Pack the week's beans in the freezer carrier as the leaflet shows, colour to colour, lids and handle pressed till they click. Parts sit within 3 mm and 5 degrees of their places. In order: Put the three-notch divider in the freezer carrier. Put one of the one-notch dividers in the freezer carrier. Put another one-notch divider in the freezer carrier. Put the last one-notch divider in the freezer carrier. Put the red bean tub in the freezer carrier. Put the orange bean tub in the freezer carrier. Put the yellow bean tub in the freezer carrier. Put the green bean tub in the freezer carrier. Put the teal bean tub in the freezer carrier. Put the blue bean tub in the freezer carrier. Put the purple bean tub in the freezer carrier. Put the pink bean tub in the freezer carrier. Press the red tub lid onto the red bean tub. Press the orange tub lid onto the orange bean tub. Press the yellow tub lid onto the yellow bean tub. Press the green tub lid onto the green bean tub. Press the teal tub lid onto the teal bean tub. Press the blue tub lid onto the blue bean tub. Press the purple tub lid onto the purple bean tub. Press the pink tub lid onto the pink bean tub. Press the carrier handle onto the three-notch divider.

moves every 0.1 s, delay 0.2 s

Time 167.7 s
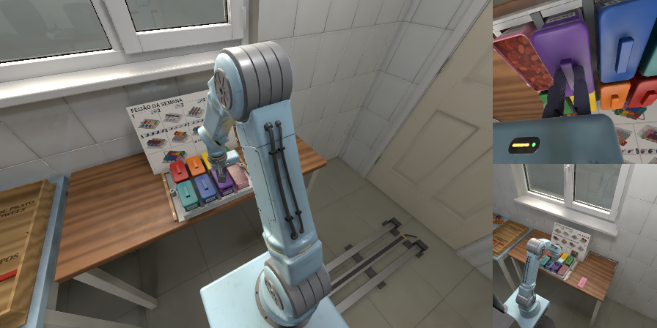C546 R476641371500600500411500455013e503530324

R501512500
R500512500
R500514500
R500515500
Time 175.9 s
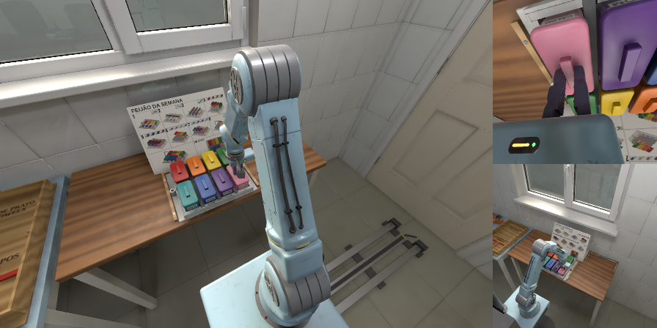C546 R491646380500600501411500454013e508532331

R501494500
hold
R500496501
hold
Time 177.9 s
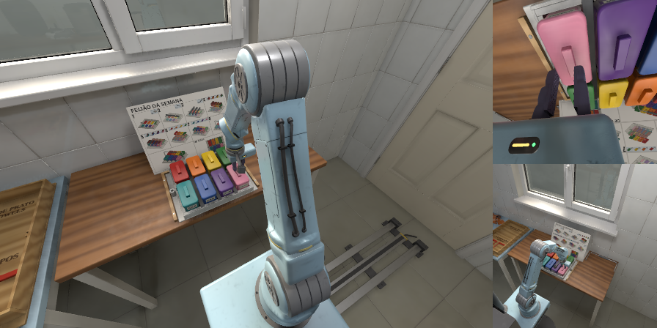C546 R491640380500600500411500454023e510530327

B500472500
B500461500
B500452499
B499445499
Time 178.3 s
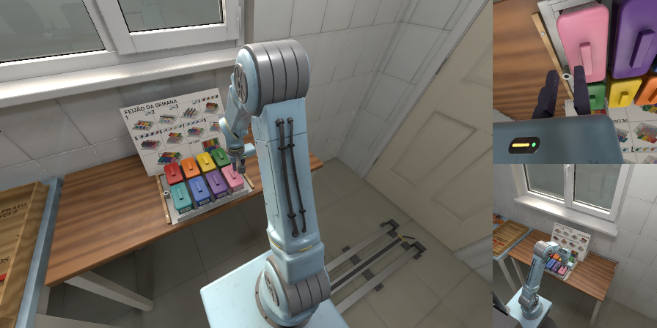C546 R492640380500600500411500454023e508530326

B499440500
B501436500
B501437499
B499439499
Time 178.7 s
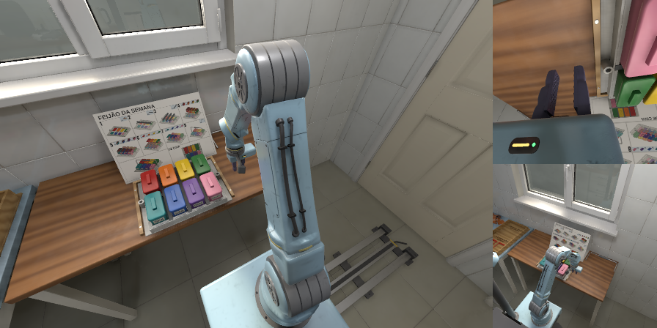C546 R491640380500600500411500454023e507530326

B499443500
B501448500
B501456500
B499464500
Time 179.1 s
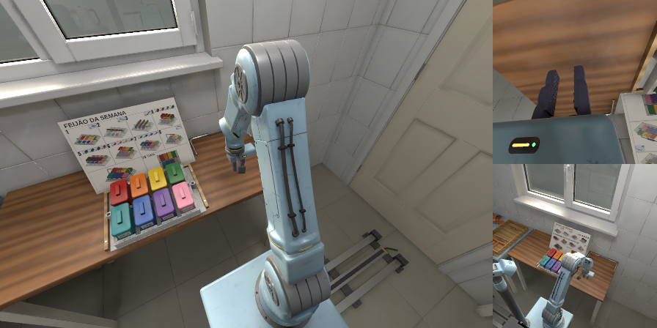C546 R491640380499600500411499454023e507530326

B499476499
B501488500
hold
R499500499
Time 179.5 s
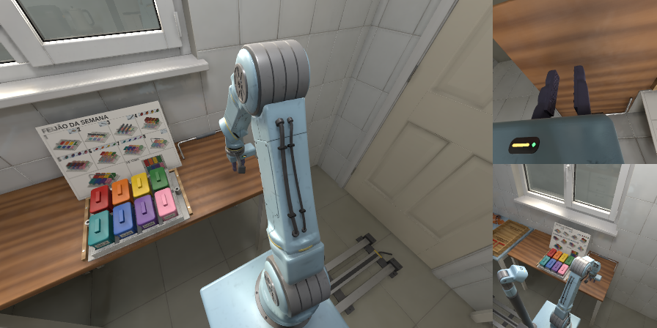C546 R491640380499600500411499454023e509530327

hold
hold
hold
R498493505501497500500
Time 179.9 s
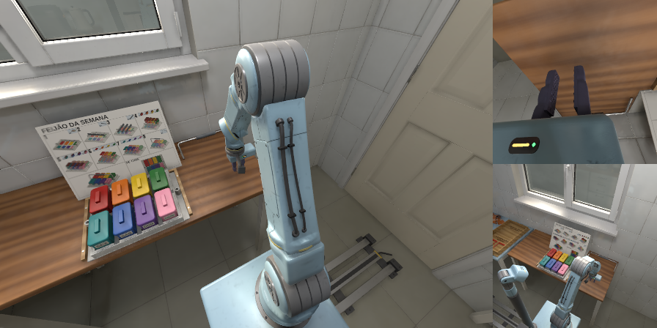C546 R491640379500600500411500454023e510530327

R495486511502494500509
R491487518502490499500
R487493523503486499500
R485499527504484499500
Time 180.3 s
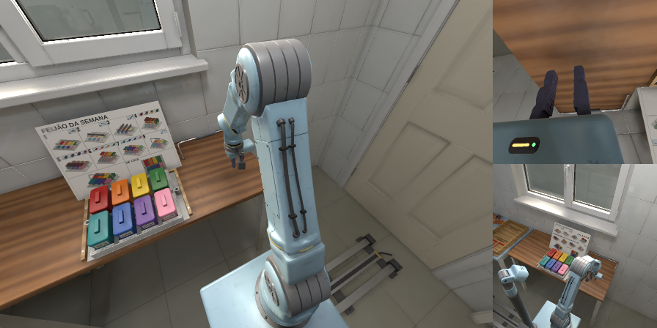C546 R490636383500600502415501448029e510529327

R486500529504483499500
R486502530504482499500
R485504530505482499500
R485505530505483499500
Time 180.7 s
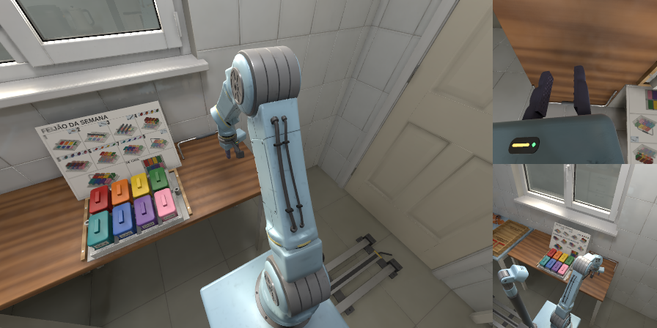C546 R484635395501600507430505429032e508533332

R485505530504483499500
R485505530504483499500
R485505530505483499500
R484505530505483499500
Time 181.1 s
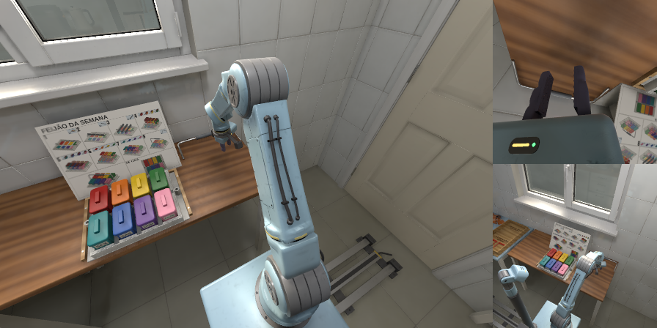C546 R477637408500599513452512413032e506539340

R484505531505483499500
R484505531504483499500
R484506530504482499500
R484506531505483499500
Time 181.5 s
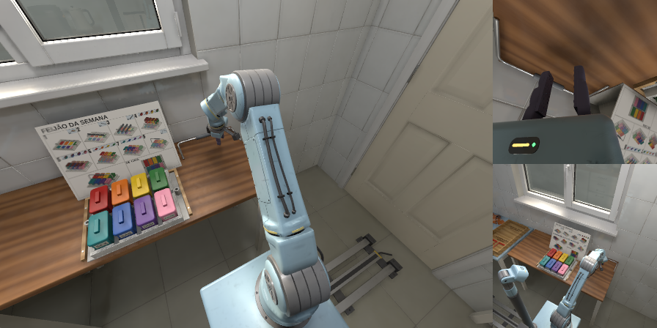C546 R470639422498598519476518405032e504547348

R484506532505483499500
R483506532505482499500
R483507532504482499500
R483508532504483500500
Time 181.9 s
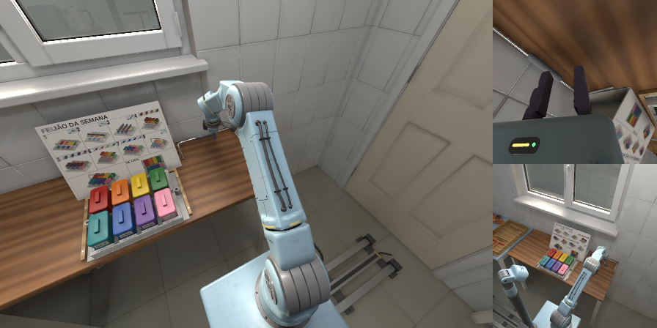C546 R463642435494597524503524403032e503557357

R484509532505483500500
R484510531505483499500
R485512528504485499500
R487515523503488500500
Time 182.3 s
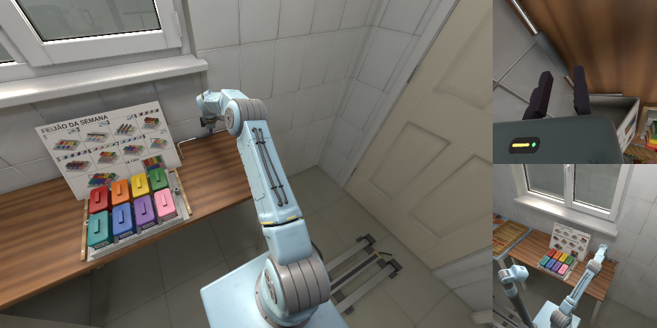C546 R456645449489595528528530409032e500572366

R492516516503491500500
R496510508
hold
R500500500500500500500
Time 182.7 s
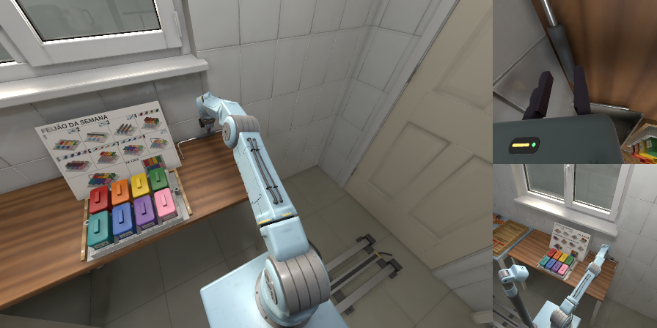C546 R452651458485594530543533416032e497588371

R500500500
hold
R499501500
R494509502
R490519503
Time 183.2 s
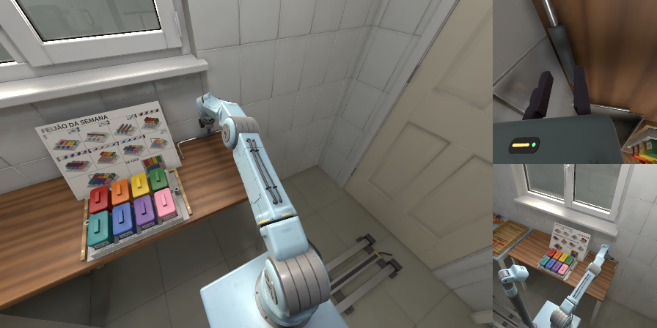C546 R451652458485594530543533416032e496589372

R490524504
R493520505500500500495
R498514500498500499500
R503510493494500497500
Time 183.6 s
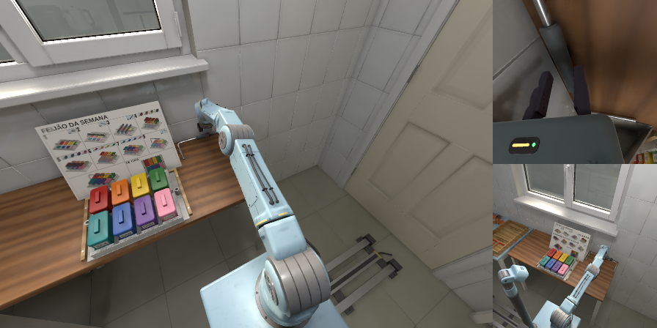C546 R448659460485594530543533416032e493597373

R508509485490500494500
R511506478487500493500
R512504477486500493500
R513500476487500493500
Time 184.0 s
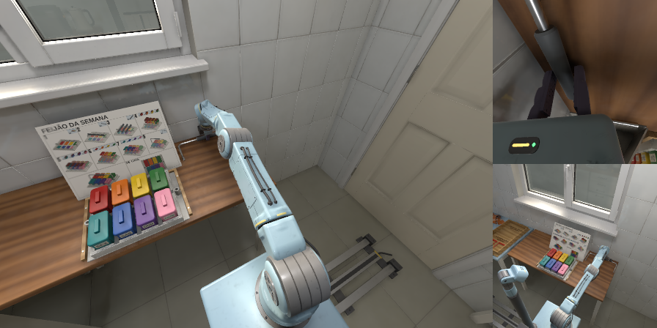C546 R450662456489597522545524414027e492600373

R513499476487500493500
R513499475487500493500
R512498476487500493500
R512496477487500493500
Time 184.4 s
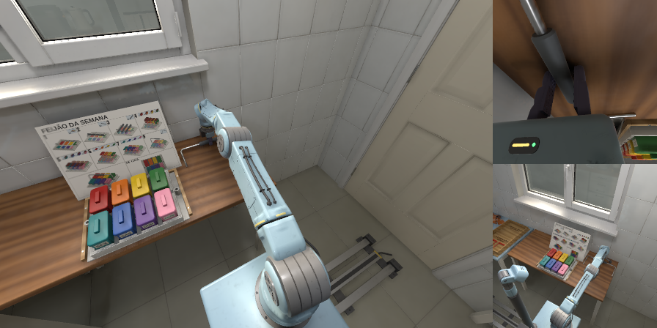C546 R455663446499600502546502411027e491599373

R510496480488500494500
R508497484491500495473
R505498492495500497500
R501500499
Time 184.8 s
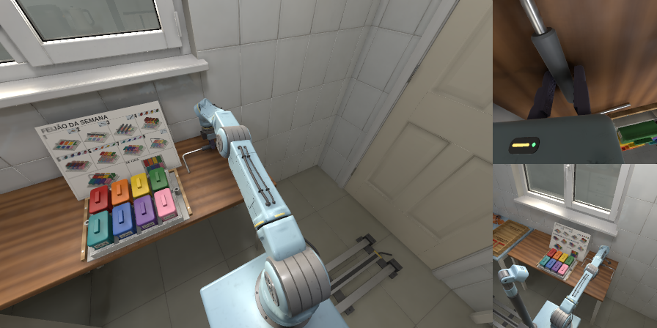C546 R460661436508599485545483413027e491598372

R499501502
hold
hold
hold
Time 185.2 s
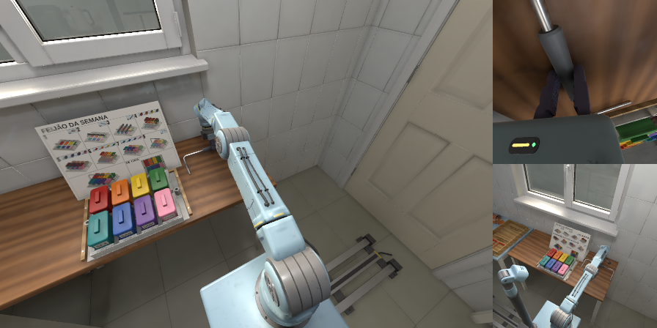C546 R460661436510598482545480413021e490600372

hold
hold
R500501500
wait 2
R508489496
R516477491501500501500
R516467485503500502500
R509465479504500502500
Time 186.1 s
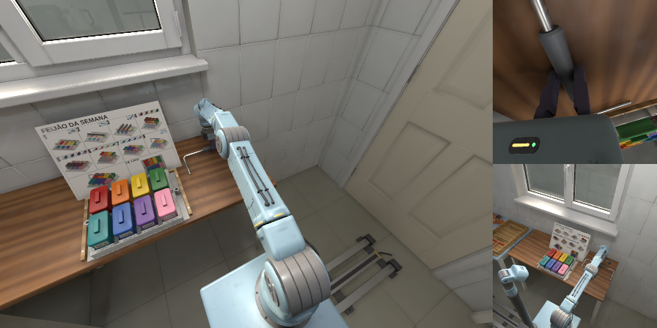C546 R461660435510598482545479413021e492596372

R498465473506500503500
R488466470508500504500
R479470468510500505500
R471474467510500506500
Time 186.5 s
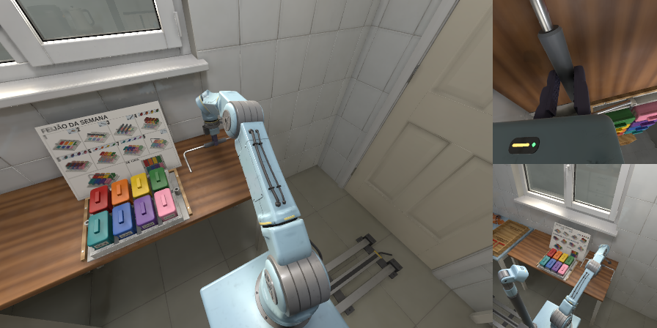C546 R465646426506599488546487412021e499570365

R468479468510500505500
R465481468510500505500
R465482468511500506500
R464483468511499506500
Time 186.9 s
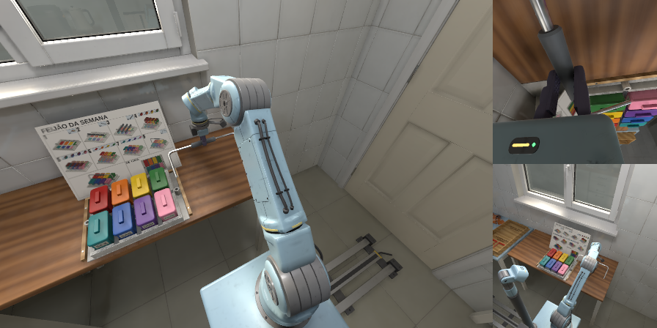C546 R453635412498600504546504411021e499551351

R464484468511499506500
R464485469512500506500
R464485468513500507500
R462486467513500507500
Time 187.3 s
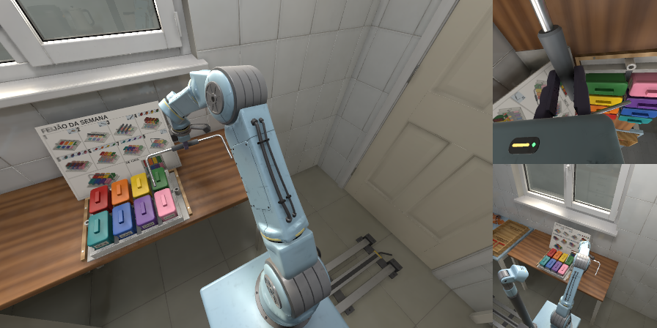C546 R438627398490597520545523414021e495541338

R463487469512500506500
R462488468513500507500
R463489468514500507500e480494464
R464491469513500507500e481497469
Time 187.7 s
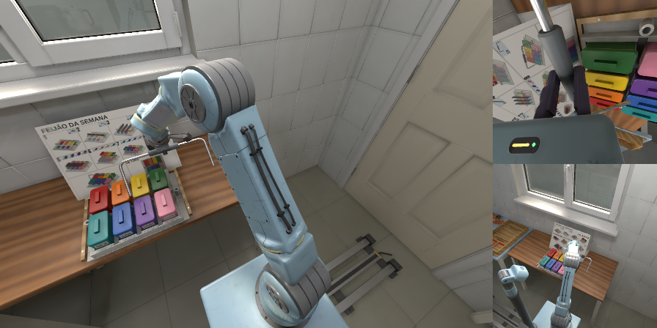C546 R422621385480590538542543420021e488535323

R464493470513500507500e481500473
R464497469513500507500e478503472
R467504472513500507500e473507470
R471511476511501506500
